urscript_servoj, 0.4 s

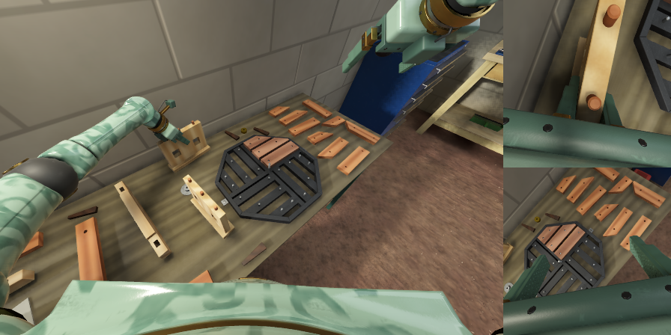R joints 113 55 -81 115 112 -107 92, 508 -247 464, 61 1 -79, 2 -100 0, 110. L joints 63 36 -58 55 97 -73 -12, 638 299 117, 33 -30 -89, -66 -75 0, 22. Torso joints 406. Base. Camera 119 3 615, 61 1 -80, 3 -100 0
servoj([1.9655, 0.9664, -1.4088, 2.0100, 1.9507, -1.8667, 1.6094]) # right
rq_move(0) # right
servoj([1.0994, 0.6215, -1.0187, 0.9618, 1.6951, -1.2761, -0.2032]) # left
rq_move(204) # left
set_torso([0.406])
set_base([0.000, 0.000, 0.0000])

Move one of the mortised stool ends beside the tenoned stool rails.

servoj([1.7404, 1.0622, -1.3833, 2.0562, 1.7299, -1.6326, 1.3652]) # right
servoj([1.2118, 0.7353, -1.0544, 1.1694, 1.7910, -1.4280, -0.0079]) # left
rq_move(228) # left
set_base([0.000, 0.000, -0.0001])
